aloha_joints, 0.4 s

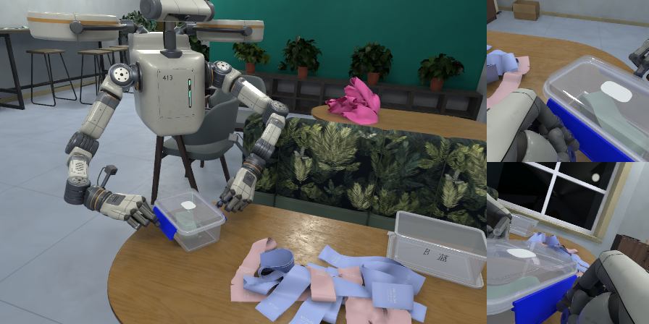R joints 22 35 -12 68 110 -54 -62, 529 -185 57, 23 62 -75, 70 43 57, 0, tips 21 44 80, 18 48 124, 6 44 75, -10 40 66, -22 39 60. L joints 57 36 -75 80 93 -34 19, 504 4 56, -24 -60 -77, -93 36 1, 0, tips 21 -44 81, 17 -46 124, 6 -44 74, -10 -40 66, -22 -38 60. Torso joints 366. Camera 1313 -322 566, -83 41 -39, 43 90 4
[0.999, 0.622, -1.301, 1.389, 1.625, -0.595, 0.325, 0.00, 0.021, -0.044, 0.081, 0.017, -0.046, 0.124, 0.006, -0.044, 0.074, -0.010, -0.040, 0.066, -0.022, -0.038, 0.060, 0.385, 0.607, -0.216, 1.194, 1.923, -0.947, -1.085, 0.00, 0.021, 0.044, 0.080, 0.018, 0.048, 0.124, 0.006, 0.044, 0.075, -0.010, 0.040, 0.066, -0.022, 0.039, 0.060, 0.366]

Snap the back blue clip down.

[0.999, 0.570, -1.313, 1.353, 1.594, -0.580, 0.348, 0.00, 0.021, -0.044, 0.081, 0.017, -0.048, 0.125, 0.006, -0.043, 0.075, -0.010, -0.040, 0.066, -0.022, -0.038, 0.060, 0.362, 0.583, -0.229, 1.226, 1.901, -0.910, -1.076, 0.00, 0.021, 0.044, 0.080, 0.017, 0.048, 0.125, 0.006, 0.044, 0.075, -0.010, 0.040, 0.066, -0.022, 0.039, 0.060, 0.366]
